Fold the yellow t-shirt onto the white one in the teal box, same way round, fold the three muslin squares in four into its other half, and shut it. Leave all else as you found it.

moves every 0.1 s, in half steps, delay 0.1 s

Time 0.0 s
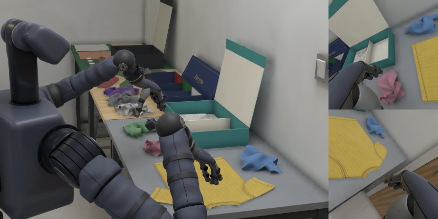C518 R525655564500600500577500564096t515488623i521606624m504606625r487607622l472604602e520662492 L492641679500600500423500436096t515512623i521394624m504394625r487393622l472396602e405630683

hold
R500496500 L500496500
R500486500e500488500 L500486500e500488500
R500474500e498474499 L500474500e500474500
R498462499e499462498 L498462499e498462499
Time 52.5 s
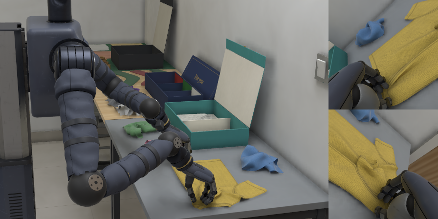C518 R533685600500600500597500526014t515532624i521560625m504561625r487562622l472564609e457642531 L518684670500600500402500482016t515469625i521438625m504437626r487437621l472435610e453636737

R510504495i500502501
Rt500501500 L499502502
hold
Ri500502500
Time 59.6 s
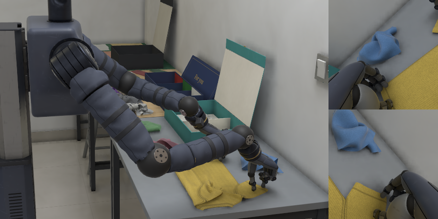C518 R583684623500600500584500554014t515526625i515567625m506544575r490540566l478539560e497638564 L552684678500600499401500485024t515473625i521434625m504434625r487433621l472431610e467629729

R500500500 L500502500
R500504500 L500504500
L500506500
R498504499 L500506500
L500508500
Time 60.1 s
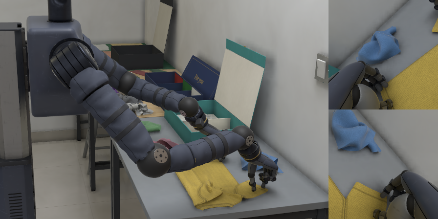C518 R583685623500600500584500554014t515526625i515567625m506544575r490540566l478539560e497638564 L553685678500600499401500485024t515473625i521434625m504434625r487433621l472431610e467629729

R500502500 L498508499m500499500
R502504501 L498510501
R502506501 L499508502t501500500
R500506500t500506499i500496499 L498508501t501496499i500501500m500501500r500506500l500505500
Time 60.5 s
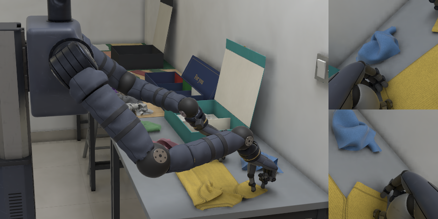C518 R583685623500600500584500554014t515526625i515567625m506544575r490540566l478539560e497638564 L552685678500600499401500485024t514472624i521434625m504434625r487433621l472431610e467629729

R498506499t501514497i502488497m500500497r500501498l500500498 L496508501t502488497i500505499m500503499
R497506497t502521494i503482494r500500497l501500497 L496508501t502481494i499509497m500505498
R495506496t502519493i503483494m500500497r500500497 L494508500t502482494i499509497m500505498l501502500
R495504496t501513495m500500497r500500497l501501497 L494506500r500501500
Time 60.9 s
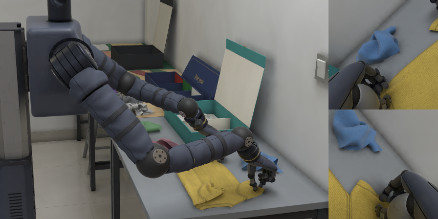C518 R582686622500600500584500554000t516539622i517555622m506544572r490540564l479539557e497638563 L552686678500600499401500485004t516458620i520441623m504438623r487439621l472436610e467630729

R495504496m500500497r500500497 L492506500m500502500l500502500
R495506496i501489496m500500497r500500497l500500498 L492506500i500505499r500501500
R495506496t501512496i501488496m500500497r500500497l500500498 L492506500t501494498i500506499m500502500r500502500l500502500
R497508497t501513495m500500497l500500498 L494508500
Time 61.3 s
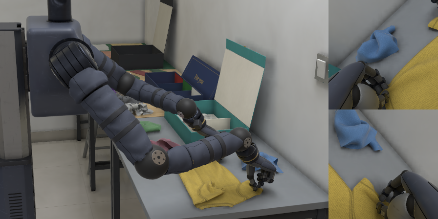C518 R581686622501600500584499554000t516540622i517555623m506544568r490540560l479540554e496639562 L551686678501600499401500485000t516456620i520441623m504440623r487440621l472438610e466630729

Ri502487495m500500497r500501497l500501498 Lt501493497m500502500r500502500l500502500
Rt501515495i502486495m500500497l500501498 Lt501492497i500507498m500503500
R499510498 L498510501r500501500
Rm500501498r499501499l500501499 Lr500501500l500501500
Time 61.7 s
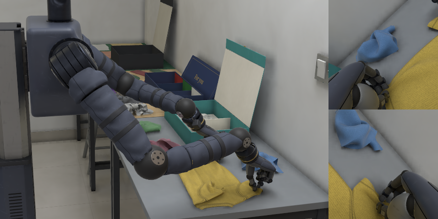C518 R581686622501600500584499554000t515540622i517555623m506544564r490541557l478541552e496639562 L550686678501600499401501485000t516455620i520441624m504442623r487442621l472440610e466630729

Rt502516494i503485494 Lt501491497i500508498r500501500
Rr500502499 Lr500501500
Rt502516493 Lm500502500r500501500l500501500
Lt501490496i500509497m500503499r500502500l500502500
Ri501484493
hold
